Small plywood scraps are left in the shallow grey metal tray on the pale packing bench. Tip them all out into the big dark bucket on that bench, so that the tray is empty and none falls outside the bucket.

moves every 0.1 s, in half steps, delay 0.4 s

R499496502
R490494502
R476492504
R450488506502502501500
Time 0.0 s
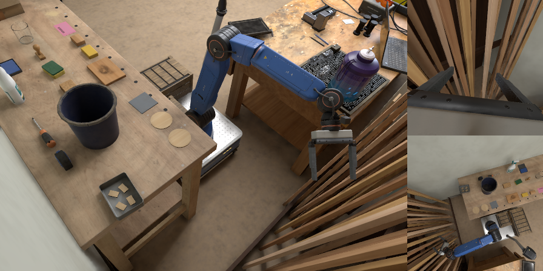C554 R632719367507552415400509498128

R420486507504504500460
R392482511506510501460
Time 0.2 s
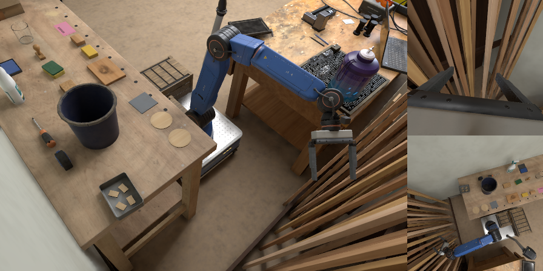C554 R632719367507553415400508498128

R370482514510516503460
R361486515513520502460
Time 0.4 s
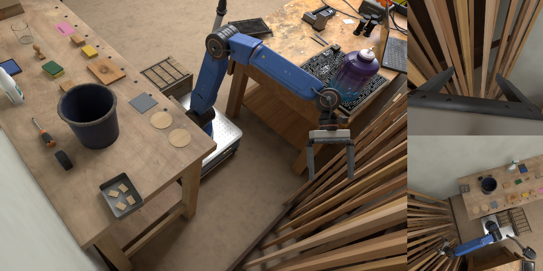C554 R629719367506553415400508498128

R358486516513522502460
R359488519513524502460
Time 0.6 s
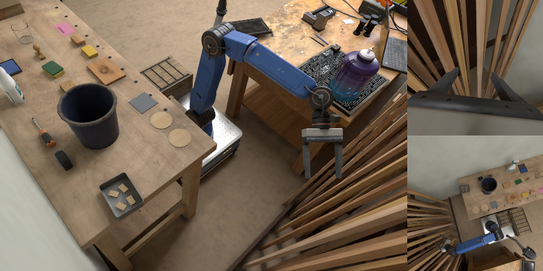C554 R619718367505554416400509500088

R359490519513524502500
R357490518511524501462
